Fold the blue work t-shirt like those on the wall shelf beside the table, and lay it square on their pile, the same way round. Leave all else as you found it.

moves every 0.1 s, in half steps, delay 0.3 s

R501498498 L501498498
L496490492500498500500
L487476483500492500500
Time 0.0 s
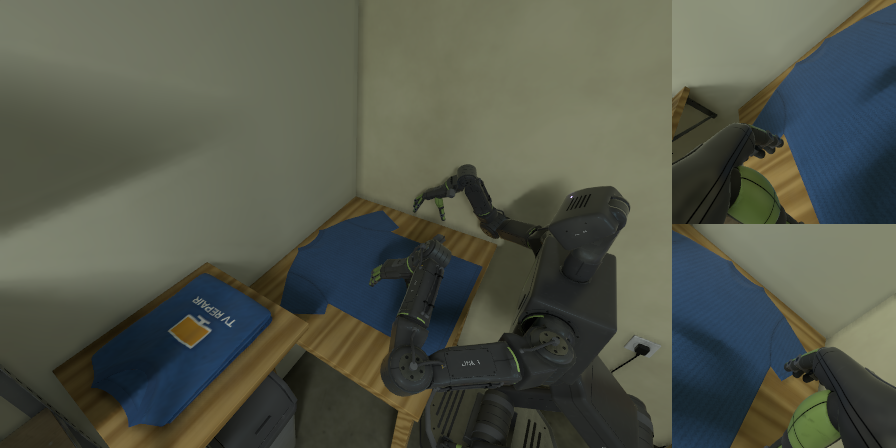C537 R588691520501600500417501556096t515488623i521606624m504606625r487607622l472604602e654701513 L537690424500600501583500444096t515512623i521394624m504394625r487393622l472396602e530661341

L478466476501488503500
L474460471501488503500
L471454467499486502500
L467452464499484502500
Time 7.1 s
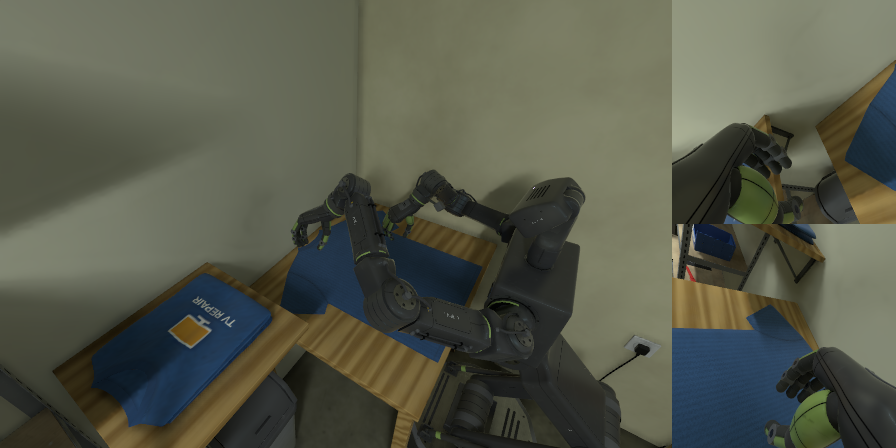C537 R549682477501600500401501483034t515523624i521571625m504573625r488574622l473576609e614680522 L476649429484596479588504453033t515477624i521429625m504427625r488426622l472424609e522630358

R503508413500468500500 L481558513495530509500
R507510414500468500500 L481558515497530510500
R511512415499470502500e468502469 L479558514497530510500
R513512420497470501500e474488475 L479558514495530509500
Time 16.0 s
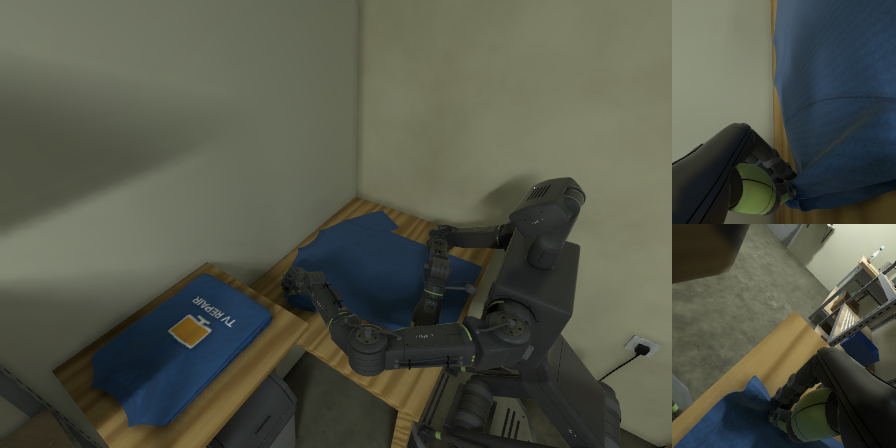C537 R566729406499600498460497409000t515536625i521550626m506552627r487547621l473549609e598704498 L452721449441581505498504400000t514460625i521449626m503451626r488453622l472451609e513669358

R509490511497500501500 L528458536497504503500e500476525
R511488512 L529458539497504503500e502474528
R513488513497500501500 L533460542497504503500e503474530
R512488514 L535462543497504503500
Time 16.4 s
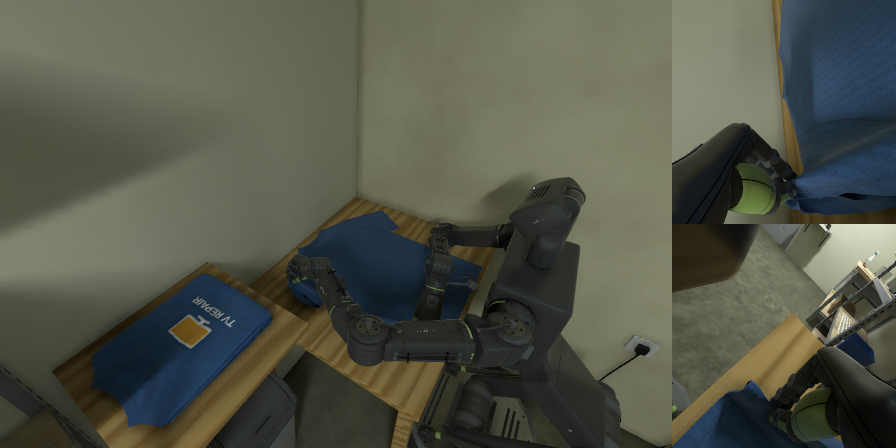C537 R567726408497600496460495409000t515536625i521550626m506552627r487547621l473549609e599703500 L456713456440580504495501400000t514460625i521449626m503451626r488453622l472451609e512664361

R514490515497498501500 L535462547497502503500
R513490517 L537462548497502503500
R513490517497500501500 L538462550497504503500
R513490517497500503500 L538466552497504503500
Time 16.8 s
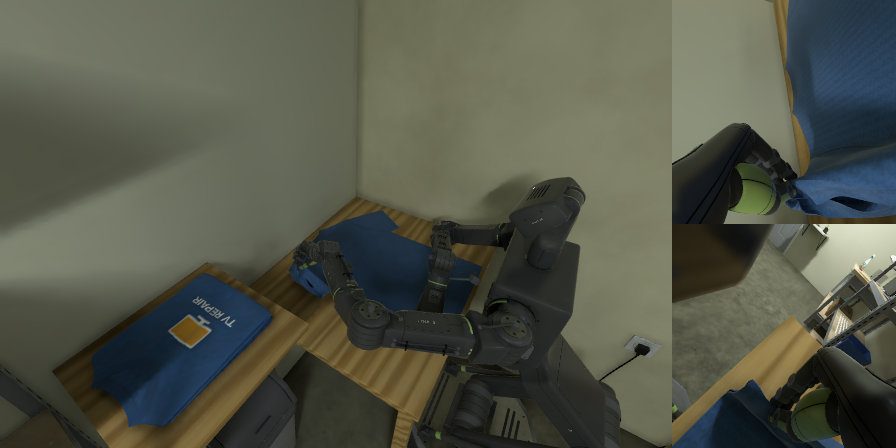C537 R569724411496600494460493409000t515536625i521550626m506552627r487547621l473549609e602703503 L463704465438578504492499400000t514460625i521449626m503451626r488453622l472451609e513659368

R513490517 L539468555497504503500
R513492517 L541470555497504503500
R514492515497500501500 L538474550497504501500e516482549
R510494509 L524484529497502501500
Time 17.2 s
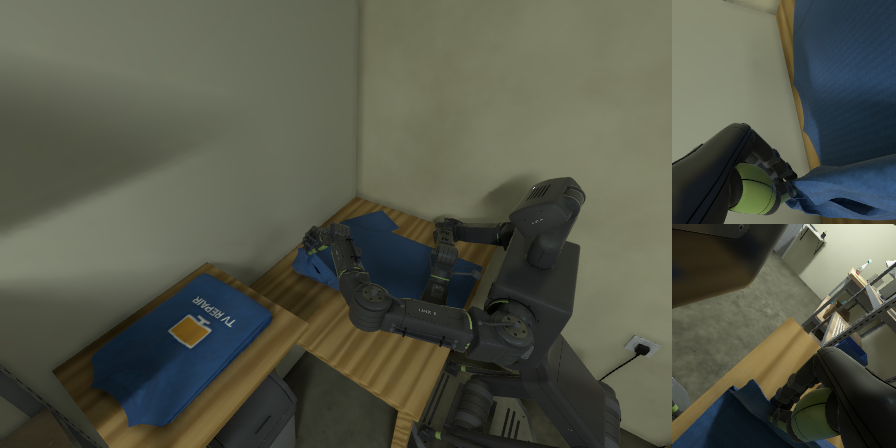C537 R572722415495600492460491409000t515536625i521550626m506552627r487547621l473549609e606702507 L470697476436577504489496401000t514459625i521449626m503451626r488453622l472451609e515655377

L510492509
hold
hold
hold
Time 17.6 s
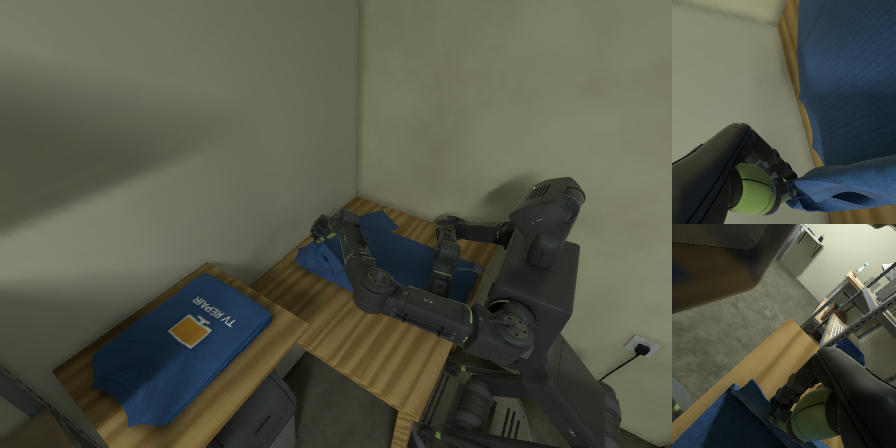C537 R574721417494599491461489409000t515536625i521550626m506552627r487547621l473549609e609702510 L477693485435576503487494401000t514459625i521449626m503451626r488453622l472451609e518651386

hold
hold
hold
hold
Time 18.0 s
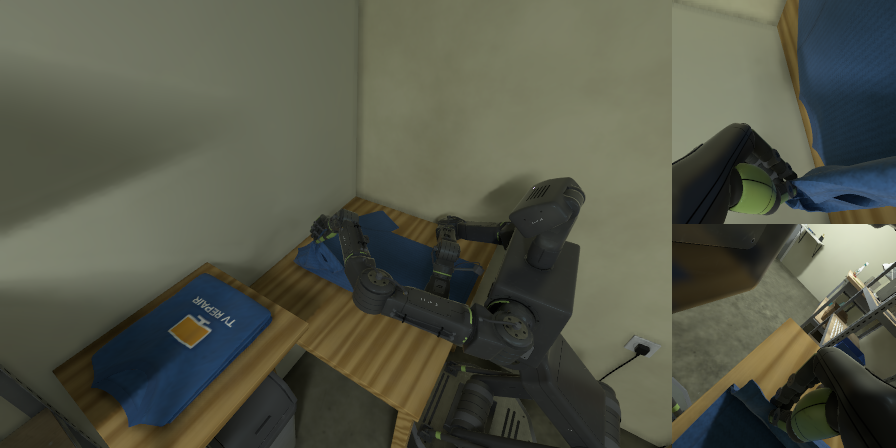C537 R574721417494599491461490409000t515536625i521550626m506552627r487547621l473549609e609702510 L476693485435576503487494401000t514459625i521449626m503451626r488453622l472451609e518651386

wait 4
R506500506499498502500 L519508521499502502500
R511502512 L532518544497502501500
R512504514497500501500 L539524555495504503500
R512504514497500501500 L538524552497504503500
R510506514497500501500 L537526548497504503500
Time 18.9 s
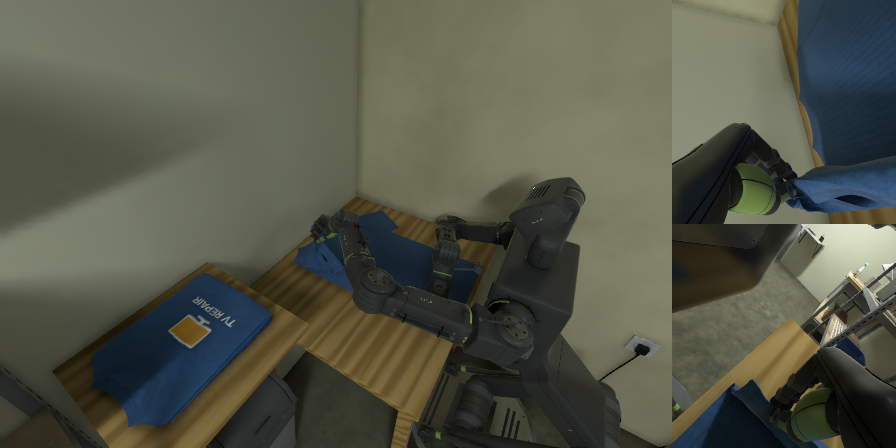C537 R574721418494599491461489408000t515536625i521550626m506552627r487547621l473549609e610702510 L477694486435576504487494401000t514459625i521449626m503451626r488453622l472451609e518652388

R511506512497500501500 L536528545497504503500
R511506512 L534530545e525512552
R509506511497500501500 L534532545497504501500
R510506509497498503500 L533532542497504503500
